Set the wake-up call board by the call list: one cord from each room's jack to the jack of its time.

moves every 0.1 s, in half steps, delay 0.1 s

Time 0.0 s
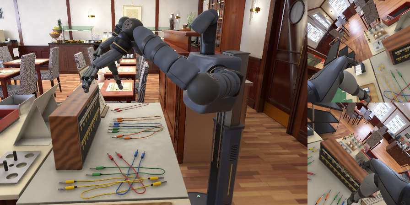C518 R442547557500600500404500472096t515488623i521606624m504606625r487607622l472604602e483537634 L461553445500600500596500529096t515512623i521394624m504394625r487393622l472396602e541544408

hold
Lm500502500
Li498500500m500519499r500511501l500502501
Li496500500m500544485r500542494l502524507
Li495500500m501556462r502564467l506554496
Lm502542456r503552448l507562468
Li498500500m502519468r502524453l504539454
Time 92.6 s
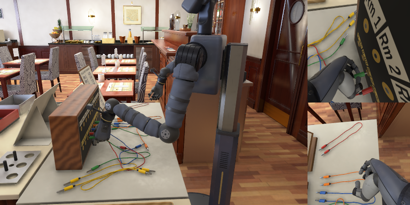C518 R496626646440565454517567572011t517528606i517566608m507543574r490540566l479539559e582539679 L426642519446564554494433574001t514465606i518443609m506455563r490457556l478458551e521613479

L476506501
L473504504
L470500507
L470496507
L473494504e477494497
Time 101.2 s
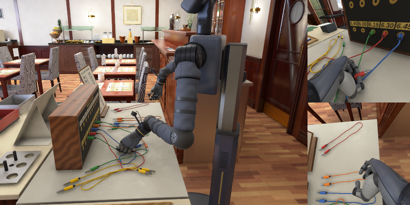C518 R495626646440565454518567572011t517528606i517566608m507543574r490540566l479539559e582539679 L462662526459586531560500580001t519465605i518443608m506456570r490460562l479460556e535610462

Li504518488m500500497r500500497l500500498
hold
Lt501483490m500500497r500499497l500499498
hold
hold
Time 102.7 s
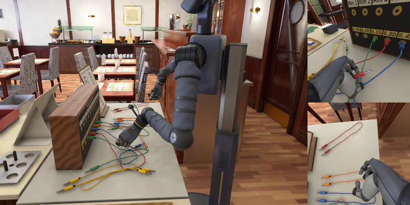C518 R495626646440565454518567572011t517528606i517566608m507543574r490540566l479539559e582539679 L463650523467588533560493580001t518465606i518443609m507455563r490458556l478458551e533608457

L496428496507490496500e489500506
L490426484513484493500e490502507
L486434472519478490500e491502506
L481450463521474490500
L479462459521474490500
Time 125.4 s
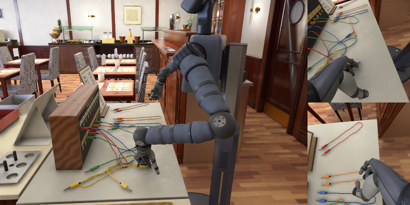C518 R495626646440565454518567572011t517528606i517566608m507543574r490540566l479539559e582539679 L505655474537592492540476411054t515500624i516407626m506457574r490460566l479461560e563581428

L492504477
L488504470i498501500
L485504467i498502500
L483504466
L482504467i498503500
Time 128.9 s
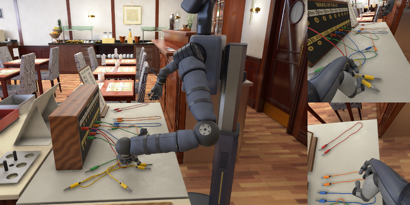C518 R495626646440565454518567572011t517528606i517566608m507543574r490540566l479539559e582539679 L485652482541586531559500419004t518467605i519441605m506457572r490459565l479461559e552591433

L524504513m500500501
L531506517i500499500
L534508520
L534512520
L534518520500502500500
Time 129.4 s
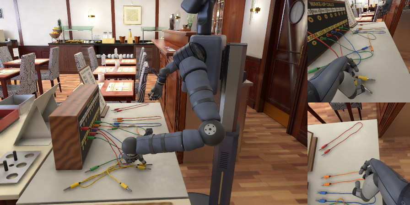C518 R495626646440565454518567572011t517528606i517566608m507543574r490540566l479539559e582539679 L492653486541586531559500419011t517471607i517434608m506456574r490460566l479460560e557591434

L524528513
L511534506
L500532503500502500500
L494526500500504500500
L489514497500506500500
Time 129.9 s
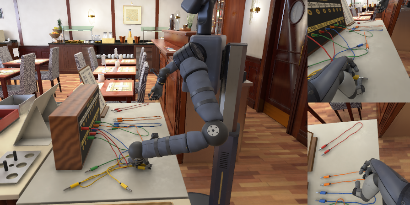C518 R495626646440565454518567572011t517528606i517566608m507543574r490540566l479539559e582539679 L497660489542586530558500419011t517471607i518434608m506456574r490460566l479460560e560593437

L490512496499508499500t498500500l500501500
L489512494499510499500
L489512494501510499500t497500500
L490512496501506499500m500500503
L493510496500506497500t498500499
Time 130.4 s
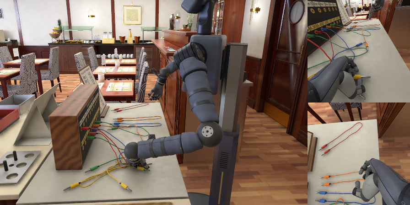C518 R496626646440565454518567572011t517528606i517566608m507543574r490540566l479539559e582539679 L495661489543586526552500414012t518472607i518434608m506457571r490460566l479461559e555594437

L496510496m500499504
L496510496500504497500m500499505
L497510497
Lt500499500m499499506l501499500
hold
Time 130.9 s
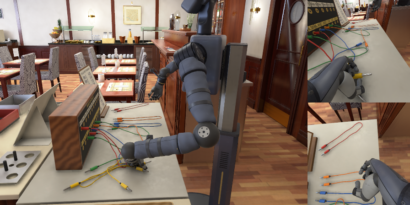C518 R495626646440565454518567572011t517528606i517566608m507543574r490540566l479539559e582539679 L493661489544586524548500412012t516472606i518434608m507457571r490460566l479461559e552594436

Lm499499507
Lt501499501
Lm500499508
Lm500498508l500500501
hold
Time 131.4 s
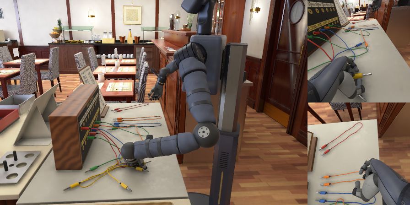C518 R496626646440565454518567572011t517528606i517566608m507543574r490540566l479539559e582539679 L493661489544587525548500412011t517471607i518434608m506457572r490460566l480461559e552594436

hold
Lt500500499m500498508l499500500
Lt500499499i500501500m500498507
Lt500495499i501505500m500499503
Lm500499502
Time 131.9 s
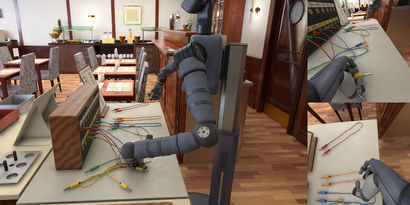C518 R496626646440565454518567572011t517528606i517566608m507543574r490540566l479539559e582539679 L493661488544587525548500413011t518471606i518434608m507457573r490460566l479461560e552594436

Lt500499500i501505500m500499502
Lt499502500i500505500
Lt500502500i500505500
Lt500501500i500505500m499500503
Li501505500
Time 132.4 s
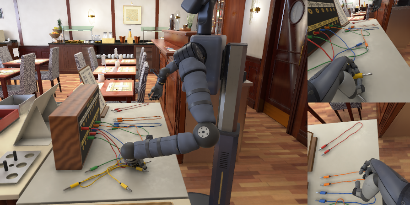C518 R495626646440565454518567572011t517528606i517566608m507543574r490540566l479539559e582539679 L493661489544586524548500412007t517471607i518442608m507457572r490460566l478461560e552594436

Li500501500
Lt500491497i501507496m500500501r500500498l501500499
Lt501484493i502513491m500500499r500500497l501500497
Lt502480490i504517488m500500497
Lt502481490i504517488m500500497r500500497
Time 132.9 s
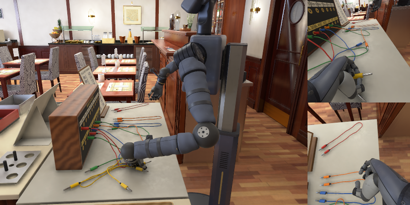C518 R495626646440565454518567572011t517528606i517566608m507543574r490540566l479539559e582539679 L493662489544586524548500412003t518469606i519445608m506457570r490460565l479461559e552594436

Li503518488m500500497r500500497l501500497
Lm500500497
Lt501482490m500500497r500500497
Lr500500497l500500498
hold
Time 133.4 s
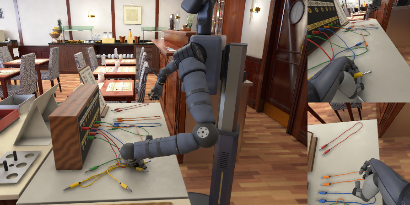C518 R495626646440565454518567572011t517528606i517566608m507543574r490540566l479539559e582539679 L493662489544586524548500412001t518466606i519445608m506456565r490460561l479461555e552594436

Lm500499499r500499497l500500498
hold
hold
Lr499499499l500499499
L501500499
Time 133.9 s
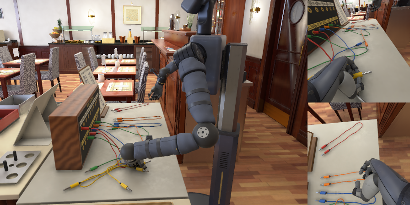C518 R495626646440565454518567572011t517528606i517566608m507543574r490540566l479539559e582539679 L493662489544586525548500412001t518466606i519445608m506455563r491459557l479461553e552594437

L501482499500496497500
L501458499499492499500i504519488m500500499r500499499l500499499e517488492
L500436500497486497500t501486493i503516491
L499428501494478494500t500491496i502512494m500499499r500499499l500499499
L491436508492472491500r500499499
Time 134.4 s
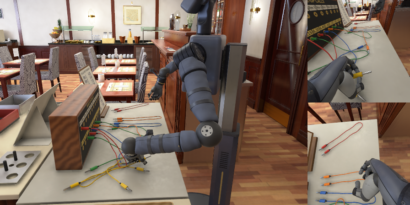C518 R495626646440565454518567572011t517528606i517566608m507543574r490540566l479539559e582539679 L493654488544586526554498416002t518466606i519444609m506455563r490458556l478459551e555592434

L484450515490468487500t501489494i502514492
L477462519490468484500t502487493i500516490
L474468522490470481500t503486492i501517488m500501500
L473472524490470481500t502484491i504519487
L474474525493468482500t501488494i503515490
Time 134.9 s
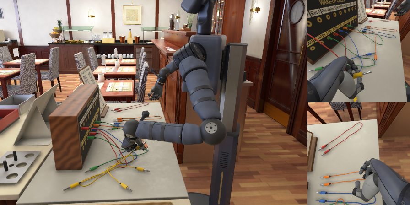C518 R495626646440565454518567572011t517528606i517566608m507543574r490540566l479539559e582539679 L488640493547583531574483435002t518466606i518444610m506454562r490457555l478458551e556589432

L474474525493468482500t500493497i502511493r499499500
L474476525495468480500
L473478524495468480500t500492496i503512492e470520515
L471478525496470482500i503512493
L473478527497470480500
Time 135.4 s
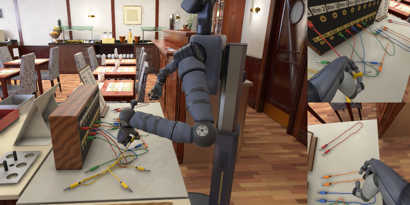C518 R495626646440565454518567572011t517528606i517566608m507543574r490540566l479539559e582539679 L481633500550576541585465461002t519466606i518444610m506455562r489457556l478458551e549593434

L474480525499468479500
L474480522500468480500
L474482522500468483500
L476482521502468484500
L476482518503466483500
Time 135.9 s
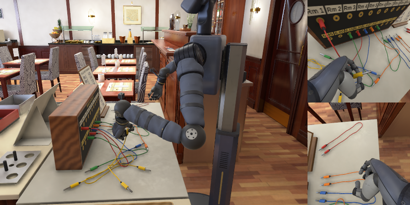C518 R495626646440565454518567572011t517528606i517566608m507543574r490540566l479539559e582539679 L474627507550568554585450485002t519466606i518444610m506455562r489457556l478458551e541598439

L476484518504466485500
L476486518503466486500
L476486515504466487500
L479488512504466490500
L479490510504464490500t499493497
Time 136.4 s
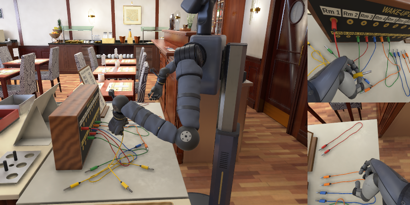C518 R495626646440565454518567572011t517528606i517566608m507543574r490540566l479539559e582539679 L466622513537558572576436512002t519466606i518444610m506455562r489457556l478458551e537602445

L480492508503464492500
L480494505503464494500
L482496504504464496500
L486500500503464497500
L492502500500462497500
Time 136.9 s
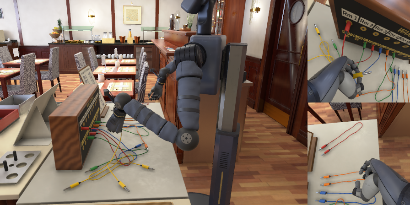C518 R495626646440565454518567572011t517528606i517566608m507543574r490540566l479539559e582539679 L460620515513553583563431534002t518466606i518444610m506455562r489457556l478458551e538607453

L500506500499462499500
L507510499499464499500
L516516496497464497500
L524520496496464499500
L535528496494464497500
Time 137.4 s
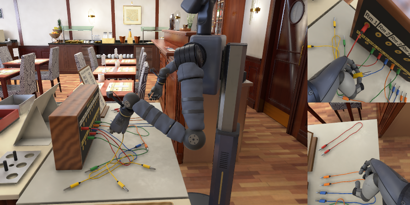C518 R495626646440565454518567572011t517528606i517566608m507543574r490540566l479539559e582539679 L459622515484554583546430555002t517466606i518444610m506455562r489457556l478458551e548610461

L548534495492464494500e566490511
L555538494490464493500t501492496i503513491e560480484
L554540492490464493500i503512492e551478481
L540542489493464493500e530486485
L516538490494466491500t500493497e503498492
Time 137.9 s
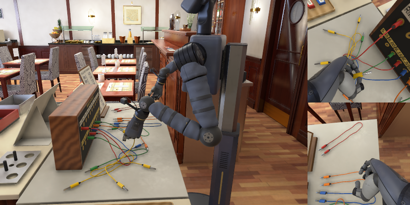C518 R495626646440565454518567572011t517528606i517566608m507543574r490540566l479539559e582539679 L471632512460561568520433572002t518466606i518444609m506455562r489457556l478458551e565607463

L469530491497470491500e464518515
L425522492500474494500e433530534
L403514492501482499500t500490496i503514491m500500501e417530536
L398510493503490500500t500489494i503515489e413524529
L408508492501494499500t502486492i504517489e419516523
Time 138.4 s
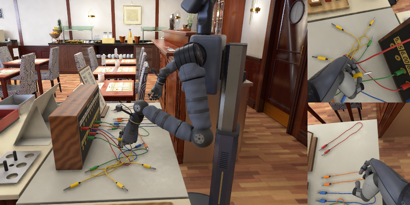C518 R495626646440565454518567572011t517528606i517566608m507543574r490540566l479539559e582539679 L459640509447565555497434575002t518467607i518444609m506455562r489457556l478458551e554612468

L424508493500496500500t502484491i504518488e432508516
L441508496t502482490i504519487e449502511
L458506497t502482490i505520486e463500508
L477502497t501484491i504519487e482500504
Lt501489494i503515491m500499499e494500500
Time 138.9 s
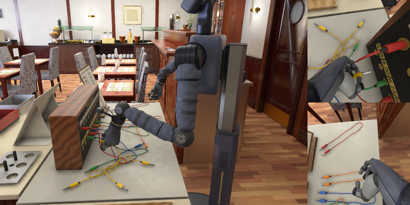C518 R495626646440565454518567572011t517528606i517566608m507543574r490540566l479539559e582539679 L439642508446564554494433574001t518466605i518444609m506455563r489457556l478458551e537614472

Lt500493497i502511494
hold
L500500500
Lt501492496i503512493m500501500
hold
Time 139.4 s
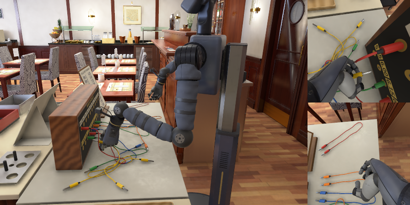C518 R495626646440565454518567572011t517528606i517566608m507543574r490540566l479539559e582539679 L439642508445564554495433574002t518466606i518444610m506454562r489457556l478458551e536614472

L497500500502500493500
L492502500502500484500
L489504500502502482500
L489506500502502482500
L490504498502502482500
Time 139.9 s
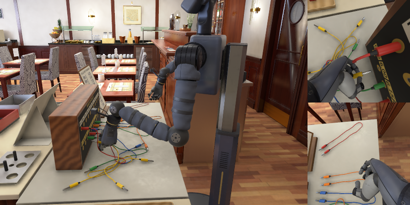C518 R495626646440565454518567572011t517528606i517566608m507543574r490540566l479539559e582539679 L437643508452568555489433573002t518466606i518444610m506455562r489457556l478458551e531614473

L490502498500502483500
L494502500500502489500
hold
hold
hold
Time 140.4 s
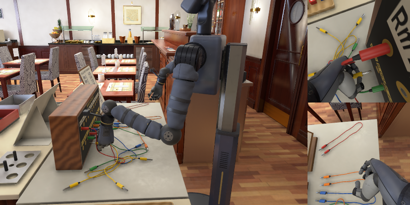C518 R495626646440565454518567572011t517528606i517566608m507543574r490540566l479539559e582539679 L436644508461573556482434573002t518466606i518444610m506455562r489457556l478458551e524613475

L496504499500500506500
L492510500498500513500
L491510503498500516500
L492508500498500516500
L489504500501500510500
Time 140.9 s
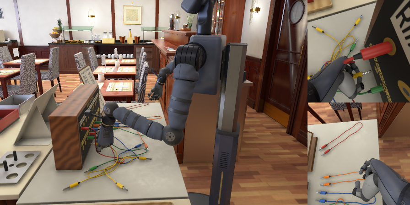C518 R495626646440565454518567572011t517528606i517566608m507543574r490540566l479539559e582539679 L434645508457571555486434574002t518466606i518444610m506455562r489457556l478458551e526613475

L486500500501500504500
L484498498
L484498498
L489496497500500503500
L492494497500500506500
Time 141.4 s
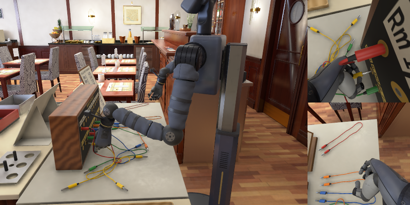C518 R495626646440565454518567572011t517528606i517566608m507543574r490540566l479539559e582539679 L430645508452568555490433574002t518466606i518444610m506455562r489457556l478458551e525613475

L492492497500500506500e499498490
L492490497500500506500
Lt500491495i503513492
L496496499500500503500t500489494i503515491
Lt500487493i503516489m500500501
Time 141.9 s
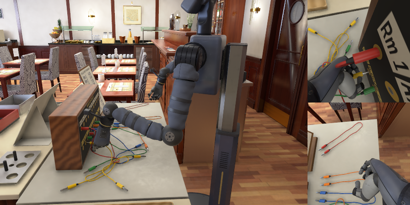C518 R495626646440565454518567572011t517528606i517566608m507543574r490540566l479539559e582539679 L429644507449566555493433574002t519466606i518444610m506455562r489457556l478458551e525613474

Lt500485492i504518488
Lt501484492i504519487
Lt501482490i504521485
Lt501483491
hold
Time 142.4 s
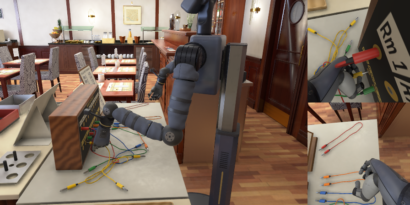C518 R495626646440565454518567572011t517528606i517566608m507543574r490540566l479539559e582539679 L428643507449566555493433574001t519465605i518444610m506455563r489457556l478458551e525613474

hold
L497496500498494507500
L494494500498488516500
L489494500500490514500
L483494500
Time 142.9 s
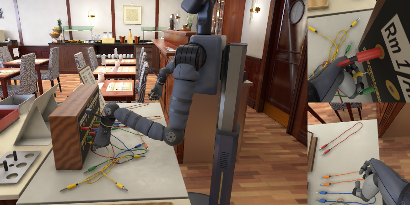C518 R495626646440565454518567572011t517528606i517566608m507543574r490540566l479539559e582539679 L428643507444564552493433574001t519465605i518444610m506455562r489457556l478458551e527613475

L477490497
L473486495500498503500
L473488493
L480496491
L482498490
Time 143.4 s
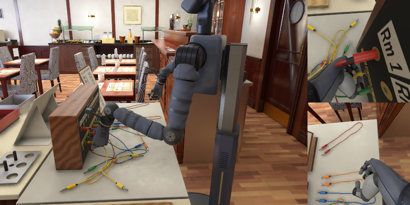C518 R495626646440565454518567572011t517528606i517566608m507543574r490540566l479539559e582539679 L425643507441563551492433574001t518465606i518444610m506455562r489457556l478458551e526613476

L480502491
L476506495
L475506500
L473504504
L470502507
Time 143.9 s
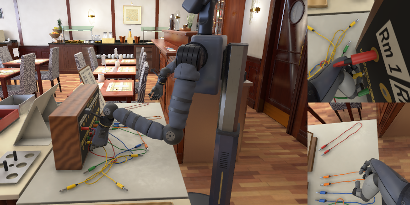C518 R496626646440565454517567572011t517528606i517566608m507543574r490540566l479539559e582539679 L425643507441562551493433574001t517466606i518445610m506455561r489457556l478458551e525613476

L470498507
L469494505
L469496502
L473498498
R496502501 L486498500
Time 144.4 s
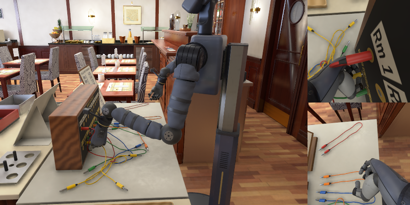C518 R496626646440565454517567572011t517528606i517566608m507543574r490540566l479539559e582539679 L423643507441563551492433574001t515465605i518444610m506454561r489457556l478458551e523613477

L499498501
L501500501
hold
hold
hold
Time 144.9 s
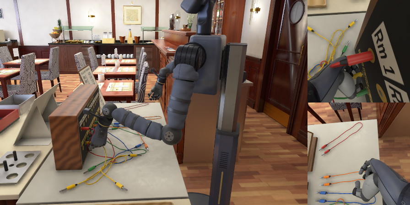C518 R495626646440565454518567572011t517528606i517566608m507543574r490540566l479539559e582539679 L423643506441562551493433574001t516466606i518444610m506454562r489457556l478458551e525613476

hold
Lt504482490
Lt503485492i504517488m500500502r500501501l500500501
Lt502494497i501505494m500503505r501502505l501502503
Lt501502500i500495497m500502512r500501506l501502507
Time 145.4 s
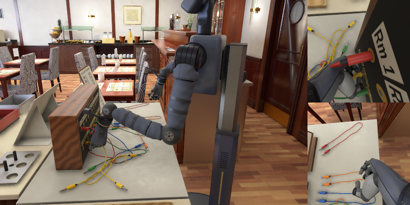C518 R495626646440565454518567572011t517528606i517566608m507543574r490540566l479539559e582539679 L423643506441562551493433574002t516466606i518444610m506455562r490457556l478458551e525613476

Lt501503500i499493497r500502508l501502507
Lt501504500i499494498m500500511r500501507l500501506
Li500495500m499499508r500502504l500501503
Lt501501500i500497500m499498507r500500502l500500501
Lt500499500m499499507
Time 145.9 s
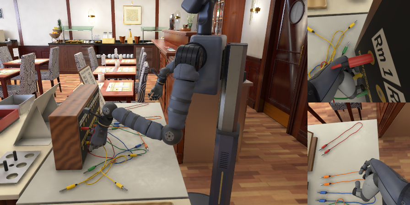C518 R496626646440565454517567572011t517528606i517566608m507543574r490540566l479539559e582539679 L423642506440562551493433574009t517470606i518436607m506457571r490460566l478461560e525613476

Lt500499500m500499507
L498508507i500501500m500498508
L511508509m500498508e511500494
L525508509i500502500m499498508
L538510510
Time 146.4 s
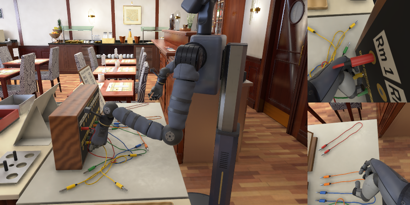C518 R495626646440565454518567572011t517528606i517566608m507543574r490540566l479539559e582539679 L425641506440562551493433574008t517469606i518435607m506457575r490460566l478461560e525613475

L537504509
L525500506m500498502
L511500503m500499499
hold
Lm500500498
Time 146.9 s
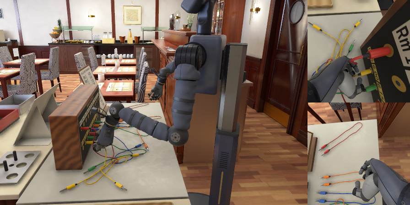C518 R495626646440565454518567572011t517528606i517566608m507543574r490540566l479539559e583539679 L431642507440562551493433574009t517469606i518436607m506454580r490460566l478461560e531614475

Lm500501498
R500500500 Lt500498500i500502500m500502496
Lt500496500i500504501
Lt500496500i500504501m500501497
Lt500497500i500505500
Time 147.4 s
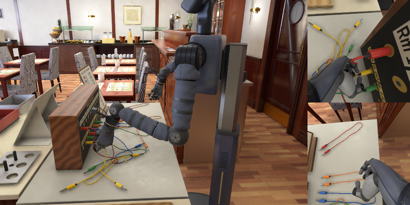C518 R495626646440565454518567572011t517528606i517566608m507543574r490540566l479539559e582539679 L431642507440562551493433574004t517467606i518439608m506456575r490460566l478461560e532614475

Lt500498500i501505500
Li501505500
Lt500503500i501505500
Lt500502499i500501499
Lt501495497i501506496m500500498r500500498l501500499
